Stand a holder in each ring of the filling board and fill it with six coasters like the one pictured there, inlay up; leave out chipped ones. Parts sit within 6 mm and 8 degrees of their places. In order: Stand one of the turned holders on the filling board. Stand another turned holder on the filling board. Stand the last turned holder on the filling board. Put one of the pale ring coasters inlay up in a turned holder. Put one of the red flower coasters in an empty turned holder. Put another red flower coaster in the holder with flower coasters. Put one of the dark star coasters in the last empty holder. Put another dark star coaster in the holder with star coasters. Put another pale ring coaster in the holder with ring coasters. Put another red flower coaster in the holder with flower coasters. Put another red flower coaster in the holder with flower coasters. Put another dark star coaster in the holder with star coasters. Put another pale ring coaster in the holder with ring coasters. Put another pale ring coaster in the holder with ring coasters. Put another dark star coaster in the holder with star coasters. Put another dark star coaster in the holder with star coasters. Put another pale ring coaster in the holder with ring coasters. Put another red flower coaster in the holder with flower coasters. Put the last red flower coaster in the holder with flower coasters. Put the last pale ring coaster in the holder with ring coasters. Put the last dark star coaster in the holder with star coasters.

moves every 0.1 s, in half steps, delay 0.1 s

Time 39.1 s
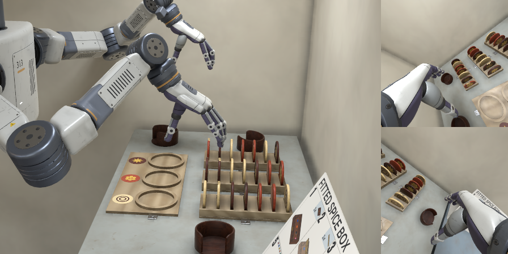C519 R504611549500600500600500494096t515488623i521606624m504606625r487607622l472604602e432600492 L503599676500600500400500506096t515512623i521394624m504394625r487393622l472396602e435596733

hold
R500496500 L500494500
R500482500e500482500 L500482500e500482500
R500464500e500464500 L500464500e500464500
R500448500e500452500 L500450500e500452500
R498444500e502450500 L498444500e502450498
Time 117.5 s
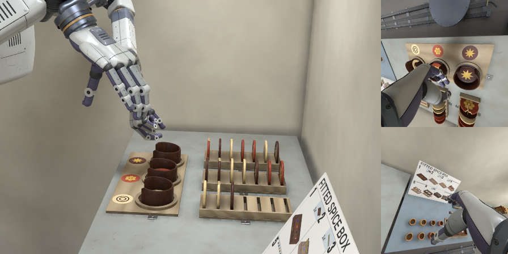C519 R469573485500600500590500456096t515488623i521606624m504606625r487607622l472604602e381561460 L481643648571564530533432565015t515468624i524438625m507438625r490460566l478461559e440550715

L577480403451410504500
L583486401453410501500
L583496401453410503500
L585498401451408502500
L583498403451408502500
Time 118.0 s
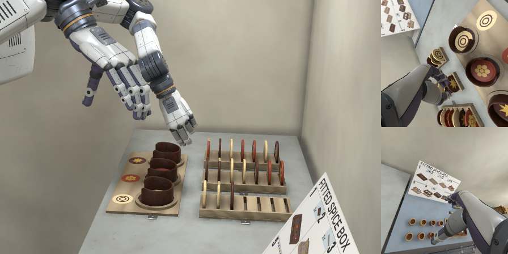C519 R469573485500600500590500456096t515488623i521606624m504606625r487607622l472604602e381561460 L501640623536582544467467589015t515468624i524438625m507438625r490460566l478461559e457564702

L578502409453412503500
L577508413455416503500
L576514415457416500500
L575516418457418500500
L567520422459424502500e519550411
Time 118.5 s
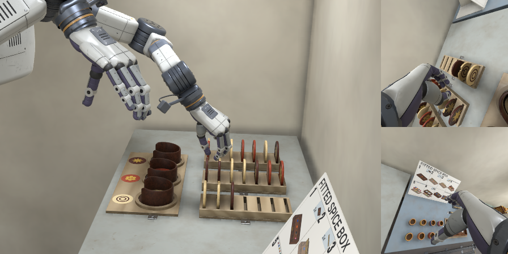C519 R469573485500600500590500456096t515488623i521606624m504606625r487607622l472604602e381561460 L522642597504598518409497541015t515468624i524438625m507438625r490460566l478461559e469583676

L558526434466434502500e513542419
L539538456477454499500e504536439
L519550479487474499500
L507552494
L504546501
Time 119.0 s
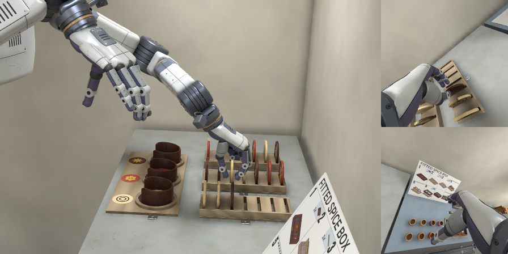C519 R469573485500600500590500456096t515488623i521606624m504606625r487607622l472604602e381561460 L531651586499600500400499506015t515468624i524438625m507438625r490460566l478461559e471590663

L500536502
L500524500
L498512500
hold
L500502502500498500500
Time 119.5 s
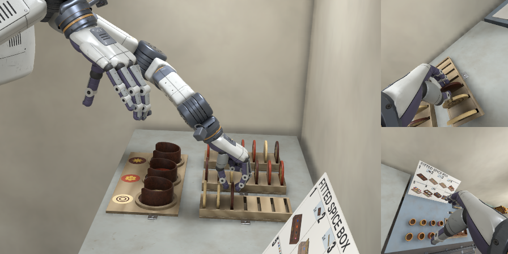C519 R469573485500600500590500456096t515488623i521606624m504606625r487607622l472604602e381561460 L531658586500600500400500506015t515468624i524438625m507438625r490460566l478461559e469593661

L500500500
hold
Lt500495500i500504500m500505500
hold
Li500504500m500505500
Lt500496500i500504500m500505500
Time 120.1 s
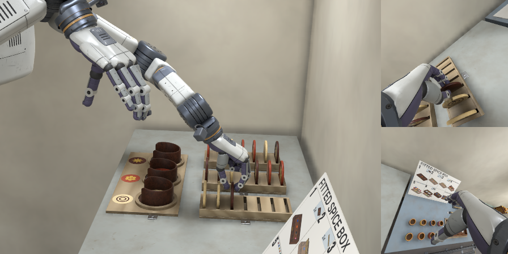C519 R469573485500600500590500456096t515488623i521606624m504606625r487607622l472604602e381561460 L531658586500600500400500506009t515465624i524440625m507442625r490460566l478461559e469594661

Lt500496500i500504500m500505500
Lt500501500i500504500m500500499
Li499505500
Lt500494498i499501499m499504498
Lt501487496i499502498m499507498r500500498l501500498
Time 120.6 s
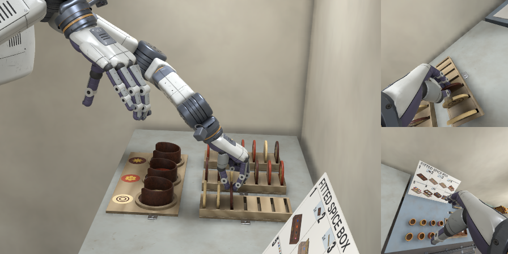C519 R469573485500600500590500456096t515488623i521606624m504606625r487607622l472604602e381561460 L531658586500600500400500506005t515465625i524445626m507444625r490460566l478461559e469594661

Lt502482494i499504497m499509497r500500497
L500492500i499506498l501499497
L500480500t502485495r500500497
L500452500r500500497l501500498
L500418500r500500497l500500498e516466515
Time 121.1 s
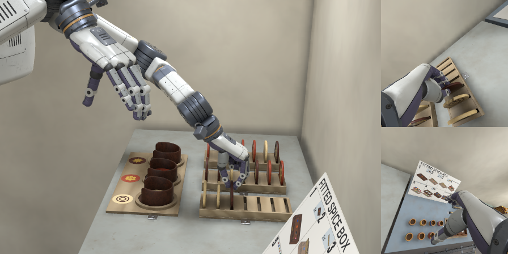C519 R469573485500600500590500456096t515488623i521606624m504606625r487607622l472604602e381561460 L531656586500600500400500506002t515462624i524445625m506445625r490460563l479460556e469593661

L492400510499500496500
L478406528499500488500t501485495r500500497l500500498
L459436558499500478500
L437470588498500467500m500509496r500499497l500499498
L421494608498500457500
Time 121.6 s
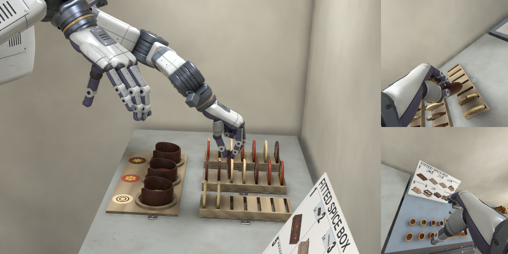C519 R469573485500600500590500456096t515488623i521606624m504606625r487607622l472604602e380561460 L527635591509600499401509506002t515462624i524445625m506446626r490460559l479460553e470586672

L415504614497500453500e427470623
L415506614497502453500r500499499l500499499
L415510614497502455500
L413512614499500453500
L415512614499500453500r499499499
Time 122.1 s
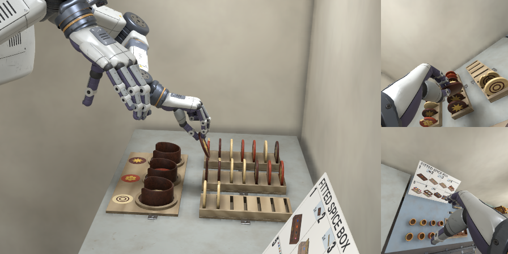C519 R469573485500600500590500456096t515488623i521606624m504606625r487607622l472604602e381561460 L507634620546589497412546505002t515462624i524445625m507446626r490458557l478458551e451578701

L416518611497500453500
L418530611497502453500
L418542611497502453500e472512511
L423548605499500453500
L433554588498500459500
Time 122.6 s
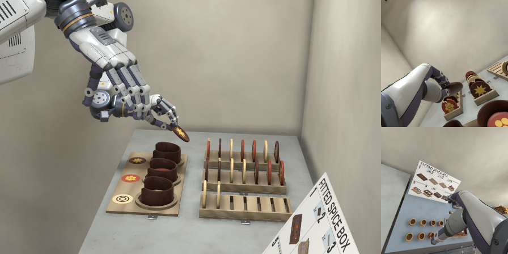C519 R469573485500600500590500456096t515488623i521606624m504606625r487607622l472604602e381561460 L487639648578562494438578504002t515462624i524445625m507446626r490458556l478458551e440572712

L450562564498500467500
L470558538499500478500
L487546515501500487500t500486495m498510495r500499500e470550487
L497530503501500494500e474532494
L500514500
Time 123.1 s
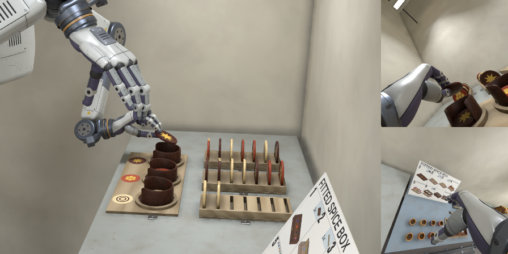C519 R469573485500600500590500456096t515488623i521606624m504606625r487607622l472604602e380561460 L477651663591540493460592503002t515462624i524445625m507446626r490457556l478458551e433586709

L500504500
hold
hold
L502500500508502500500
L502502500514506499500
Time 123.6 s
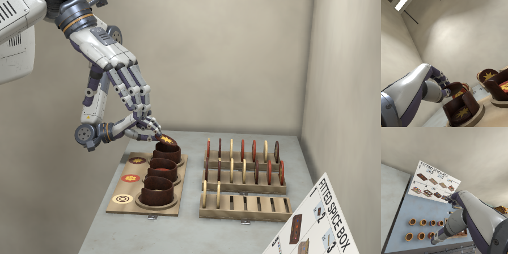C519 R469573485500600500590500456096t515488623i521606624m504606625r487607622l472604602e380561460 L476653663592539493461592503002t515462624i524445625m506446626r490457556l478458551e431588708

L504512499514508497500
L501524498512508497500
L501534498
L500538500
L502536500
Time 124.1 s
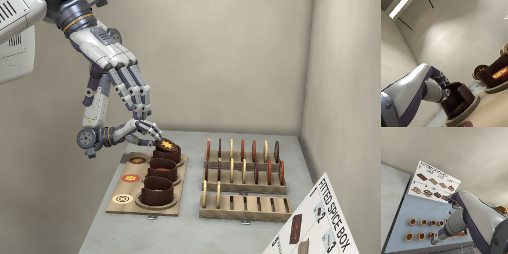C519 R469573485500600500590500456096t515488623i521606624m504606625r487607622l472604602e381561460 L477658662592538492463592514002t515462624i524445625m506446626r490457556l478458551e431590707

L502530500
L504520499
L504510499
L502504500
L500502500
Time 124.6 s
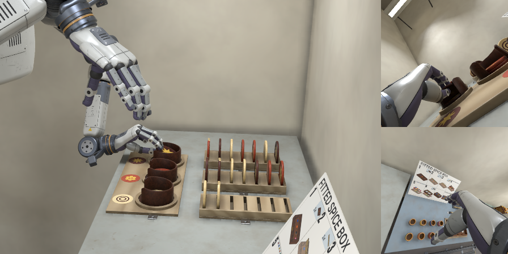C519 R469573485500600500590500456096t515488623i521606624m504606625r487607622l472604602e381561460 L478664662592538492463592514002t515462624i524445625m506446626r490457556l478458551e429595704

hold
hold
hold
L500500500500500502500t500493498i499503499m500505497
L500502500501500504500t499500500i500501500m500501500
L500504500502500508500t500502500i500498500m500498500
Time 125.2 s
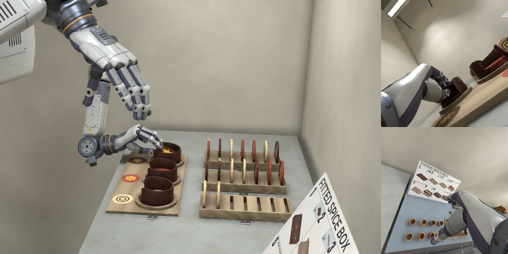C519 R469573485500600500590500456096t515488623i521606624m504606625r487607622l472604602e381561460 L478664662592539492462592514003t515463625i524444625m506446625r490457556l478458551e429595704

L500504500500500510500t500504500i500496500m500496500
L500504500501500512500t500505500i500493500m500492500r500501502l500501501
L500504500501500512500t500504500i500495500m500493500r500500504l500500503
L496504501500500510500m500496500r500501504l500501504
L488504501500500508500r500503504
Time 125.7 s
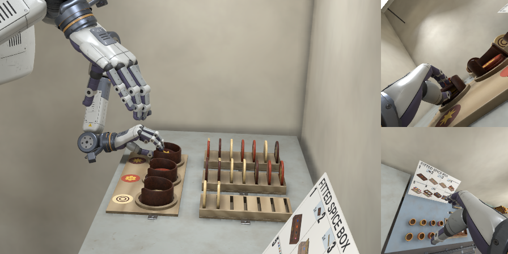C519 R469573485500600500590500456096t515488623i521606624m504606625r487607622l472604602e381561460 L478665662588547492454588515016t515469625i524438625m506438626r490457559l478459553e430592706

L478500501r500502504l501502505
L470494503500500502500t500501500r500501505l501502503
L470474503500500502500l501501503
L474452502501500506500t500499500
L490430492501498512500r500500501
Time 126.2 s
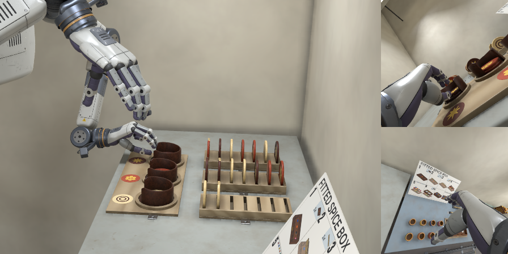C519 R469573485500600500590500456096t515488623i521606624m504606625r487607622l472604602e381561460 L471662663586551493451586515016t515469625i524438625m506438626r490460565l479461559e429590708

L506416476501498520500l500500501
L532418445499496531500
L553434415499494539500
L566448391500494543500
L570460382501496545500
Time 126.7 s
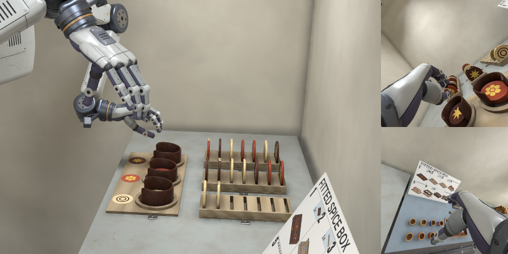C519 R469573485500600500590500456096t515488623i521606624m504606625r487607622l472604602e381561460 L477645650570571496430570513015t515468625i524438625m506438626r490460566l478461560e436572714

L571474378499496546500e538526470
L573486379498496544500e546552452
L574494375500496543500e556570433
L573502377500496543500
L575508377501496545500
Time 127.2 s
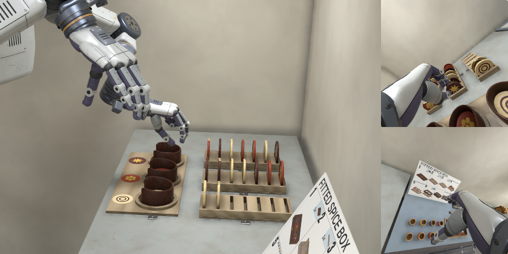C519 R469573485500600500590500456096t515488623i521606624m504606625r487607622l472604602e381561460 L495641619538592499408538510015t515468625i524438625m506438626r490460566l478461560e446580704

L573514379500496543500
L568520384500496541500e565546379
L558528399501496537500e552530386
L541536430500498525500e531522416
L522546462499498513500e508520451
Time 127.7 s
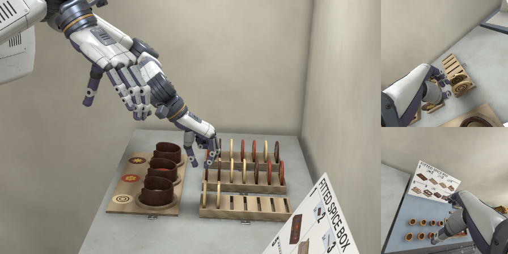C519 R469573485500600500590500456096t515488623i521606624m504606625r487607622l472604602e381561460 L511646590503600500400503506015t515468625i524438625m506438626r490460566l478461560e462594675

L508552490e497518480
L500548500
L499538502500500500500
L500524500
hold
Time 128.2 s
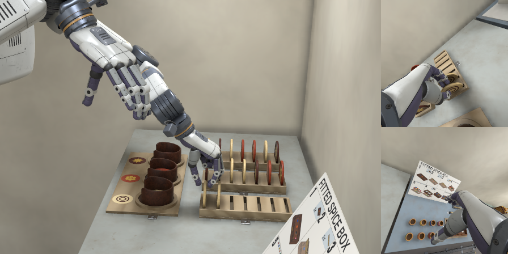C519 R469573485500600500590500456096t515488623i521606624m504606625r487607622l472604602e381561460 L513657587500600500400500506015t515468625i524438625m506438626r490460566l478461560e463599668

hold
hold
hold
Lt500494500i500505500m500505500
hold
Lt500494500i500505500m500505500
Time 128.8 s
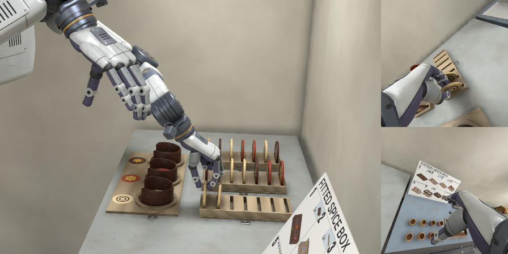C519 R469573485500600500590500456096t515488623i521606624m504606625r487607622l472604602e381561460 L513657587500600500400500506010t515466625i524440625m506441626r490460566l478461560e462599668

Lt500495500i500505500m500505500
Lt500499500i500505500m500501500
Lt500496499i499501500m500502499
Lt501490496i498503498m500504497r500500499l501500499
Lt501484494i498505497m499506497r500500497l501500497
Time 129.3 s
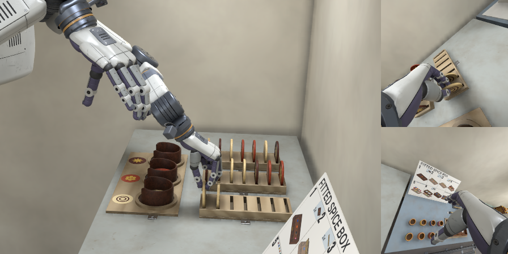C519 R469573485500600500590500456096t515488623i521606624m504606625r487607622l472604602e381561460 L513657587500600500400500506004t515463625i524444626m507444626r490460566l478461560e462599668

L500494500t502484494i499507497m499507497
L500480500m499507497r500500497l501500497
L500452500t502486495r500500497l501499497
L500418500
L496402501506508501500r500500497l500500498
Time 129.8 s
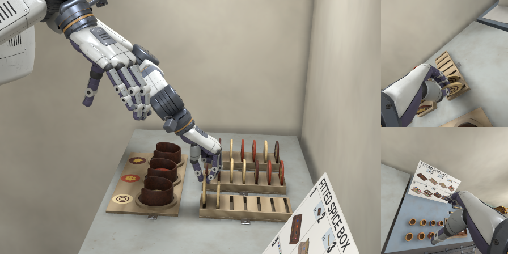C519 R469573485500600500590500456096t515488623i521606624m504606625r487607622l472604602e381561460 L513651587500600500400500506002t515461624i524444625m506444625r490460561l479460555e463598668

L488406501515522501500r500499497l500500498e526458506
L475436500529542499500e526458506
L463470501541562498500e521464503
L453494503551578498500r500499498l500499499e518470500
L450502504555582497500e516474498
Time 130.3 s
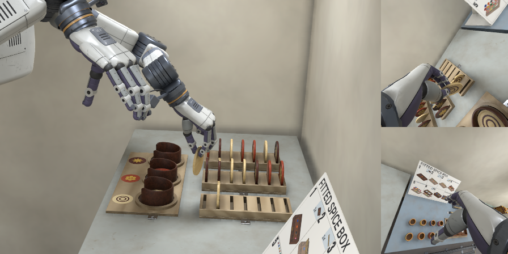C519 R469573485500600500590500456096t515488623i521606624m504606625r487607622l472604602e381561460 L507634588505597522408496539002t515461624i524444625m506444625r490459558l479460553e469589670

L448506505555584497500e515476494
L448506505555584499500t501486495r499499499l500499499e517476492
L448506507555584499500
L446506507555584499500
L447508509555584497500
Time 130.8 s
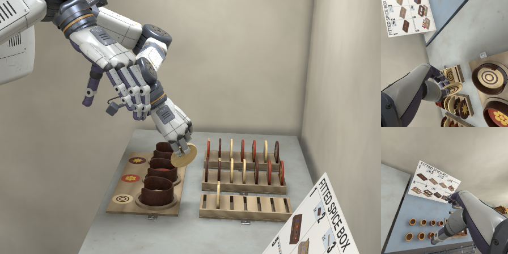C519 R469573485500600500590500456096t515488623i521606624m504606625r487607622l472604602e381561460 L495635591537577551457466583002t515461624i524444625m506444625r490458556l478459551e473582668

L447508511555584497500
L448512513555584497500
L450516514553580497500e512482483
L452524516553578499500
L456528515551576498500
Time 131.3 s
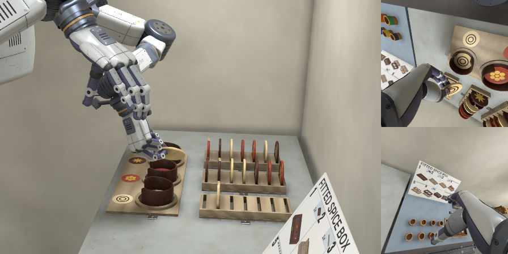C519 R469573485500600500590500456096t515488623i521606624m504606625r487607622l472604602e381561460 L483637593576551540514427567002t515461624i524444625m506444625r489458556l478458551e476579665

L458534514549574498500
L461534516549572498500
L466538514545566497500
L476546510537554499500
L487548505525538500500e503504481
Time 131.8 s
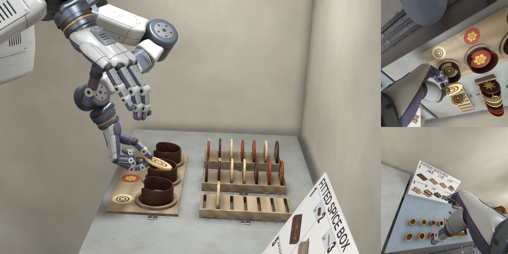C519 R469573485500600500590500456096t515488623i521606624m504606625r487607622l472604602e380561460 L473646596592539504538408512002t515461624i524444625m506444625r489458556l478458551e478578659

L497542503515522501500
L500526502506510501500
L500512500
L498502500500500500500
hold
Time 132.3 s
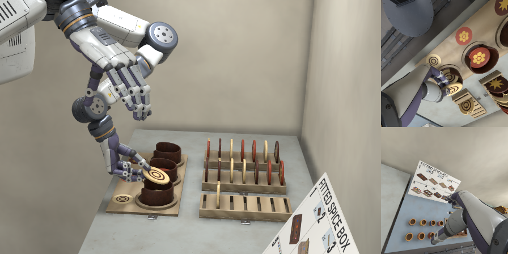C519 R469573485500600500590500456096t515488623i521606624m504606625r487607622l472604602e380561460 L472653596592539494539408498002t515461624i524444625m506444625r489458556l478458551e478579656

hold
L500510500
L502520501
L502532501
L500538500
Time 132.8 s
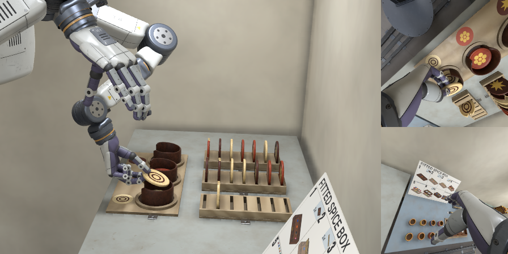C519 R469573485500600500590500456096t515488623i521606624m504606625r487607622l472604602e381561460 L473656596592539495539408498002t515461624i524444625m506444625r489458556l478458551e477580656

L500538500500498500500
L502530500
L504522499
L504512499
hold
